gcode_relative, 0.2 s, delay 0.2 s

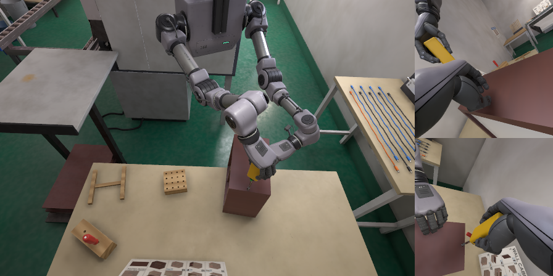R 721 -133 1231, 0 1 -100, 88 47 0, 35, tips 13 22 124, 23 71 125, 5 72 125, -13 73 121, -32 66 109. L 650 -25 1080, 2 -47 -88, -2 88 -47, 15, tips 15 -33 124, 22 -62 125, 5 -62 125, -12 -63 122, -32 -64 110. Base. Camera 970 -462 1855, -55 27 -79, 41 91 3

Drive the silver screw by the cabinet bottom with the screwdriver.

T1 G91 G1 X-0.1 Y-0.4 Z-0.1 A0.0 B0.0 C0.0 S19.6
T2 G91 G1 X0.0 Y0.0 Z0.0 A0.0 B0.0 C0.0 S41.7
